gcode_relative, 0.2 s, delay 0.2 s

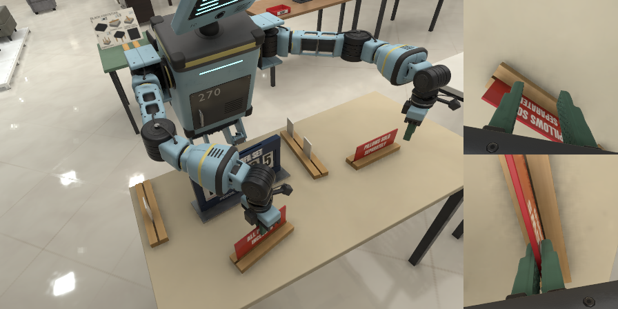R 628 -127 87, 0 -1 -100, 98 21 0, 4. L 583 497 144, 0 0 -100, 42 -91 0, 40. Base. Camera 1041 -327 811, -70 25 -67, 43 90 -12

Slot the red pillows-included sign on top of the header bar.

T1 G91 G1 X-36.1 Y6.2 Z33.6 A0.4 B-0.1 C-1.2 S0.0
